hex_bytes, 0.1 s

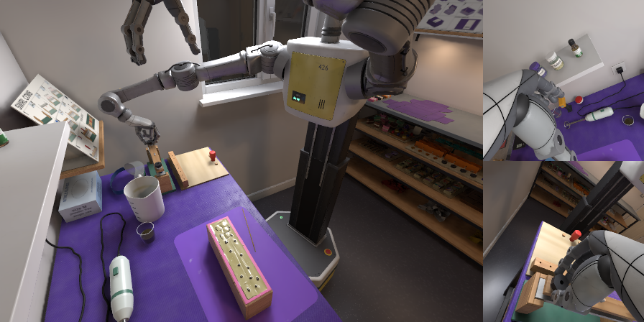R -442 541 930, 0 100 0, 97 0 23, 19, tips 16 32 134, 26 69 135, 6 67 135, -11 47 60. L -149 81 493, 0 100 0, 74 0 67, 104, tips 9 10 133, 25 -112 135, 6 -113 135, -11 -113 131. Base. Camera 687, -1 58 82, 100 1 0

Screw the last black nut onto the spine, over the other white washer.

800800800808800AB7F43800800800800800800800800800800800800800800800800800800000800800800800800800800800800800800800800800800
